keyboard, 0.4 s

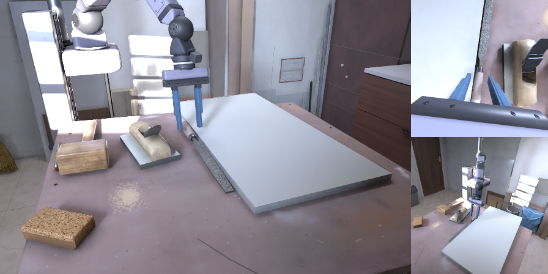R -52 357 845, 7 98 -19, -94 0 -33, 51. Camera 402, 0 43 90, 100 1 0

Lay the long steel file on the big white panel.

> a20 f8 s7
